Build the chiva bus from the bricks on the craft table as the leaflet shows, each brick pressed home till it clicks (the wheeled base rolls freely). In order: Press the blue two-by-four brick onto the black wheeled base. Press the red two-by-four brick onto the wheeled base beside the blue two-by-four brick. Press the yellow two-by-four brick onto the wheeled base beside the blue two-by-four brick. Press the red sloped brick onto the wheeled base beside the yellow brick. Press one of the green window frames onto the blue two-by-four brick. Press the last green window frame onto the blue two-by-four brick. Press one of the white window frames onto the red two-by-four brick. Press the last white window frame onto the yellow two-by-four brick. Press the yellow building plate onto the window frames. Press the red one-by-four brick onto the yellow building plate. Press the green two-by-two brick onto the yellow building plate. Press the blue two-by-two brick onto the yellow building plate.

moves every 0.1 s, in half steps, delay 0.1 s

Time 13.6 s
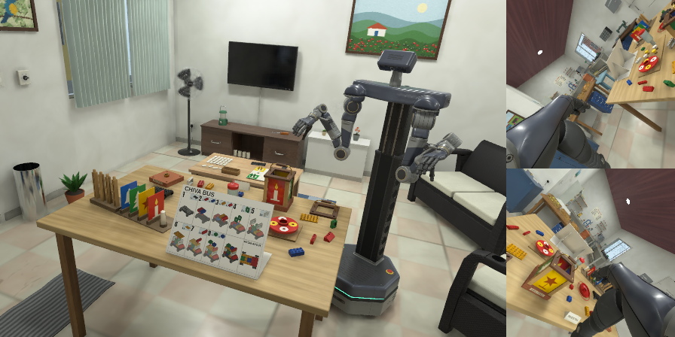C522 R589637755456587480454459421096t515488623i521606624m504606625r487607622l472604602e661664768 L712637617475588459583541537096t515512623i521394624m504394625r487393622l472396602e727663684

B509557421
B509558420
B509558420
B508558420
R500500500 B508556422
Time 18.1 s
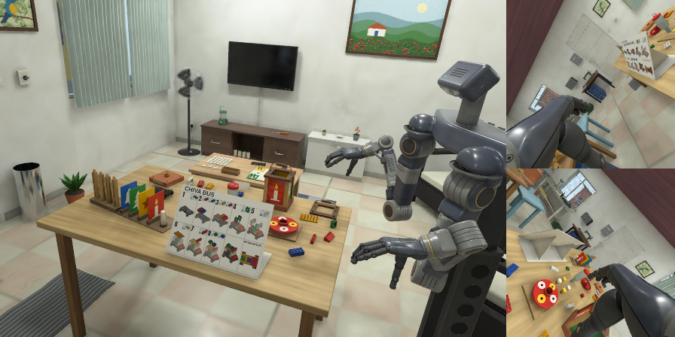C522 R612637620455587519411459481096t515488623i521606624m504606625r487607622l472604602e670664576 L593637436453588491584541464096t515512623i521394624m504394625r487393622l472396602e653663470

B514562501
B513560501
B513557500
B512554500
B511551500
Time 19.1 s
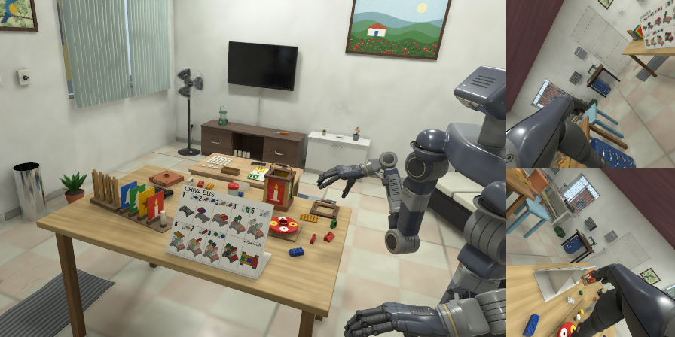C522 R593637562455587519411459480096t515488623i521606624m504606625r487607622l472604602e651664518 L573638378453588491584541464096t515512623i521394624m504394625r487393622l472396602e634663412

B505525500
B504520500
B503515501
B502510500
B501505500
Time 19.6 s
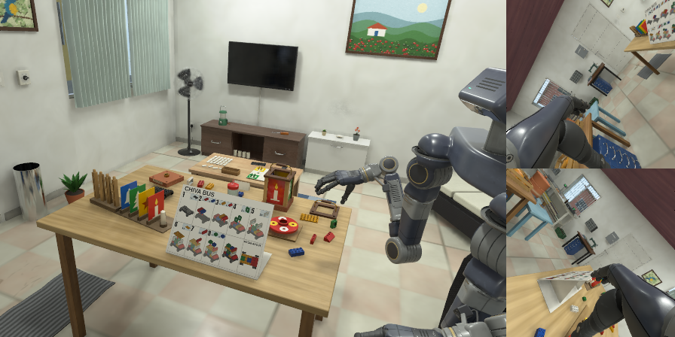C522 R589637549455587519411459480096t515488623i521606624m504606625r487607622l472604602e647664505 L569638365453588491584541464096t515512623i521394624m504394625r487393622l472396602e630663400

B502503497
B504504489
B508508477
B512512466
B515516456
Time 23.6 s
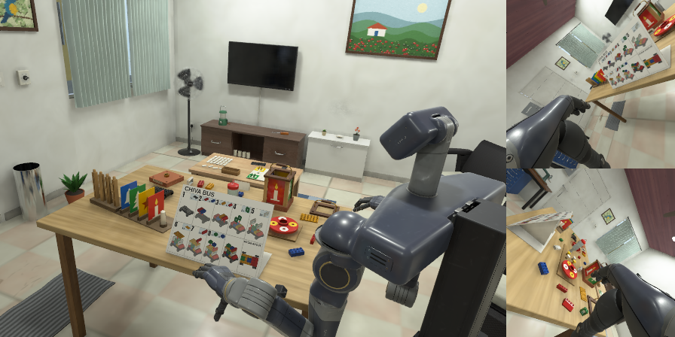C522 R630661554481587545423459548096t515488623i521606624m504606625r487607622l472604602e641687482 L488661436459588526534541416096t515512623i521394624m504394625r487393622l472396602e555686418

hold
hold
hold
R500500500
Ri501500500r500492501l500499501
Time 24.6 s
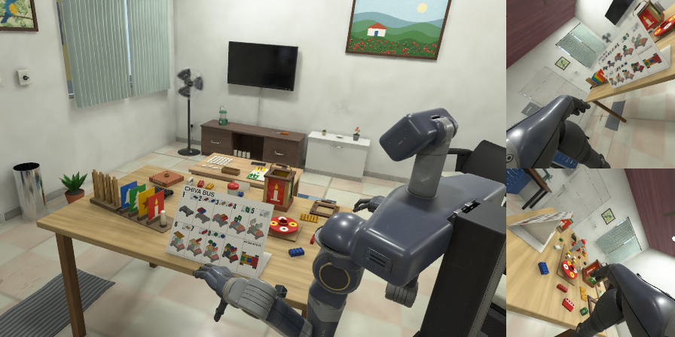C522 R630661554481587545423459548096t515488623i523605624m506606625r489541585l478543591e641687482 L488661436460588526534541415096t515512623i521394624m504394625r487393622l472396602e554687419

Rl500500483
Rr500501497l501500497
R489504501499496498500t500505501i500492501m500495500r500500498l501500497
R466512510496488493500
R443520520495482486500m500495500l500501497
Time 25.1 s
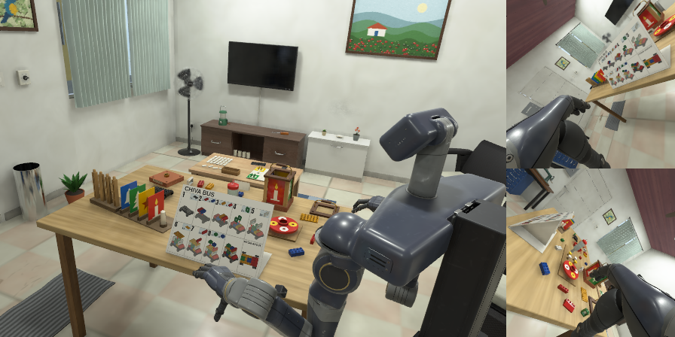C522 R628662555482588543421460547096t515490624i524601625m506604625r490540567l479538561e641687482 L488661436460588526534541415096t515512623i521394624m504394625r487393622l472396602e554687419

R423528527492474481500t500505500m500495500
R410534528492470481500t500506501i500498500m500498500
R406536529496468484500t500512502i500495501m500495500r500500498l500500498
R403536530499466489500t500501500i500501500m500498500r501500500l501500500
R403536530502466492500i500502500r500500501l500500501
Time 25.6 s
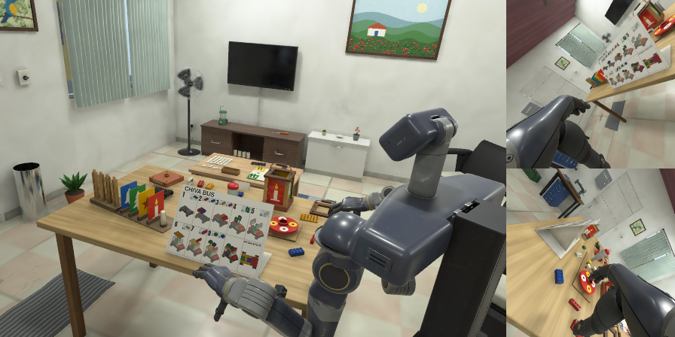C522 R605671563486593534406476525080t515501625i524594626m506597625r490540565l479539559e641686492 L488661436460588526534541415096t515512623i521394624m504394625r487393622l472396602e554687419

R406536529503466495500t500495499r500500501l500500501
R407536529503466495500
R409540530500466494500
R416546528492468490500
R432552523488470484500
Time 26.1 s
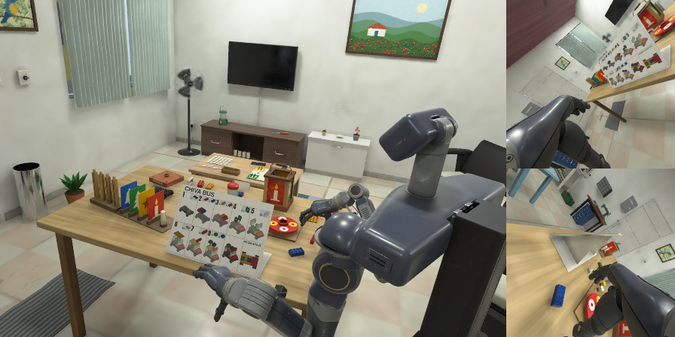C522 R579682571483595528401484494085t515496624i524597626m506597625r490540566l478539560e638683504 L488661436460588526534541416096t515512623i521394624m504394625r487393622l472396602e554687419

R447558519484472483500
R465560514480476482500
R479560509478478482500
R490556506479482484500
R495548503484488490500
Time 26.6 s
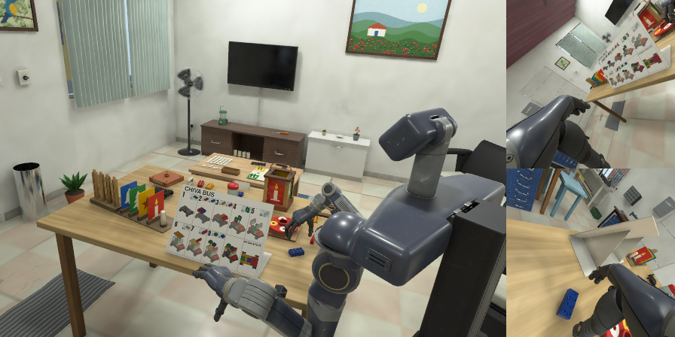C522 R568699575496600507404498471085t515496624i524597626m506597625r490540566l478539560e631674520 L488661436460588526534541416096t515512623i521394624m504394625r487393622l472396602e554687419

R500536500489494493500
R501522498
R501512498
hold
hold
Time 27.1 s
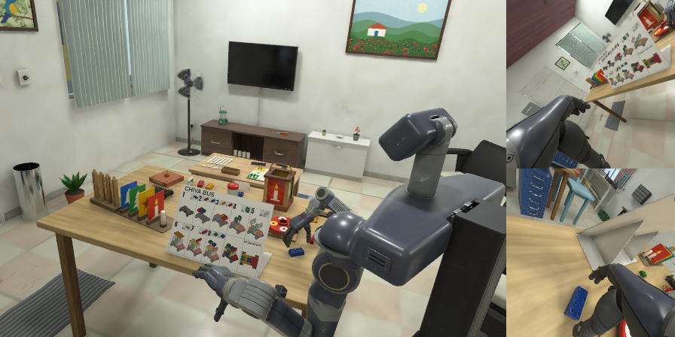C522 R568707575500600500405500467085t515496624i524597626m506597625r490540566l478539560e629671523 L488661436460588526534541416096t515512623i521394624m504394625r487393622l472396602e554687419

hold
hold
hold
R500496500
R498496499
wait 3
R503514497500498500500t500501500m500499500
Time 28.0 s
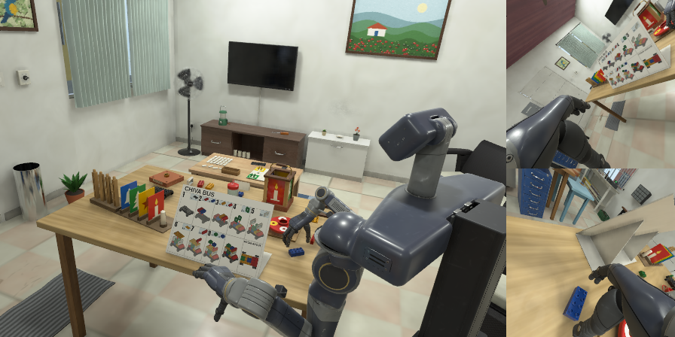C522 R567706575500600500405500468085t515496624i524597626m506597625r490540566l478539560e629671523 L488661436460588526534541415096t515512623i521394624m504394625r487393622l472396602e554687419

R503530495t500507501i500498500m500497500r500500499l501500499
R502538494t500502500m500499500r500501500l501500500
R501538496t500506501i500498500m500497500r500500499
R501530498502498501500t500498500m500501500r500500501
R502522499
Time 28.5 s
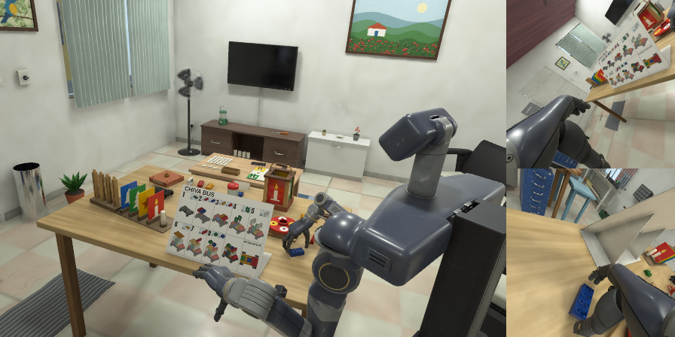C522 R568714574500600500406500467080t515500625i524595626m506595625r490540566l479539559e629672522 L488661436460588526534541415096t515512623i521394624m504394625r487393622l472396602e554687419

R502512499t500497499
hold
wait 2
R501498498
hold
hold
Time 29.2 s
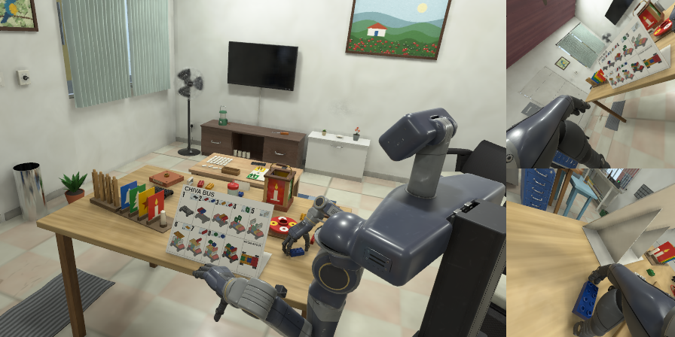C522 R568717574500600500406500466082t515498624i524595626m506596625r490540566l479539560e629673521 L488661436460588526534541415096t515512623i521394624m504394625r487393622l472396602e554687419

Rt500506500i500496500m500495500
hold
Rt500506500i500496500m500495500
Rt500506500i500496500m500495500
Rt500505500i500496500m500495500
Rt500505500i500496500m500495500
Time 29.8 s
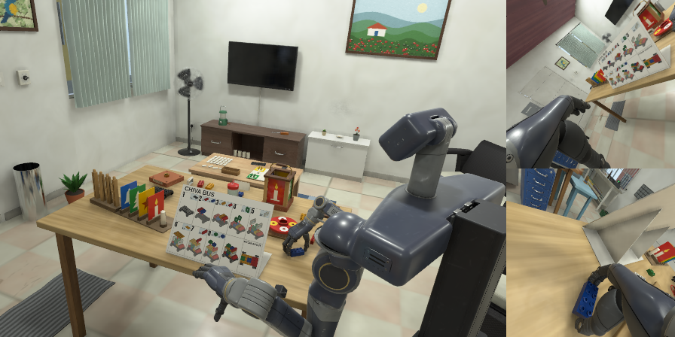C522 R568717574500600500406500466068t515506624i524589626m506589625r490540566l479539560e629673521 L488661436460588526534541415096t515512623i521394624m504394625r487393622l472396602e554687419

Rt500505500i500496500m500495500
Rt500505500i500496500m500495500
Rt499500500i500496500m501500500
Rt500504500i500499500m500498500r500500499
Rt501514499i500496500m500494499r500500497l500500498
Rt502523497i499492499m500490498
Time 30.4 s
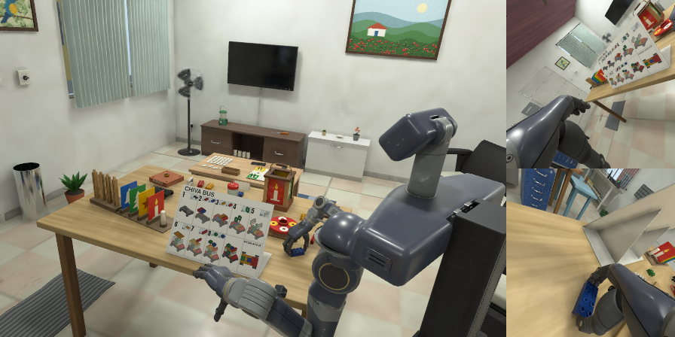C522 R568717574500600500406500466061t515509624i524585626m506585625r490540566l479539560e629673521 L488661436460588526534541415096t515512623i521394624m504394625r487393622l472396602e554687419

R501492498t502525497i499489499m500488498r500500497l500500497
R501480498i499488499m500487497r500500497
R502464499t501524496r500500497l501501497
R502448499i499488499r500500497
R507446498503504503500m500487498r500500497l501501498
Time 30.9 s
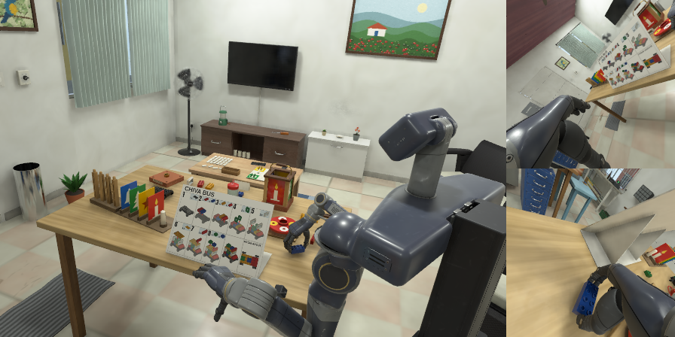C522 R568712574500600501406500466058t515511624i524585625m506584625r490540561l479540555e629672522 L488661436460588526534541415096t515512623i521394624m504394625r487393622l472396602e554687419

R516456494509508506500l500500498
R530460487515512512500r500501497l500500498
R541450484521516516500
R550440482522520518500l500501498
R555432481520522518500
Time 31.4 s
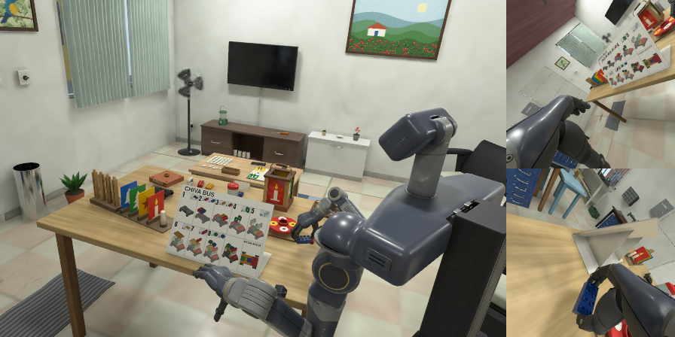C522 R575698572491598515403494476058t515511624i524585625m506584625r491541558l479540552e634678514 L488661436460588526534541415096t515512623i521394624m504394625r487393622l472396602e554687419

R559426480518526517500r499501499
R563422479514526516500
R563418479509526513500
R563416481504528509500r500501499l500501499
R563416481500528506500
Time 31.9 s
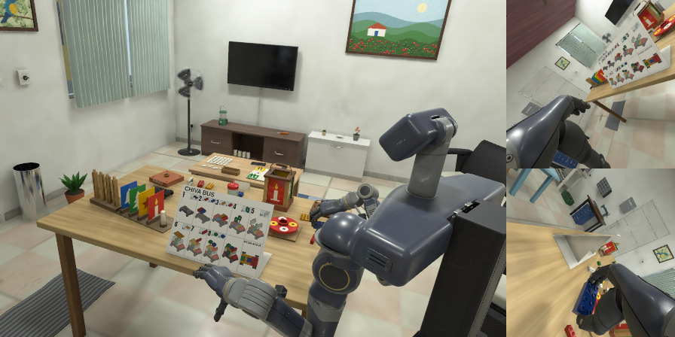C522 R591676568482593532402482499058t515511624i524585625m506584625r490542557l479541551e640684501 L488661436460588526534541415096t515512623i521394624m504394625r487393622l472396602e554687419

R563416481498526506500
R563416481497526505500
R565414482496528507500
R565414482498528508500e526474557
R563416481499526510500e551468559
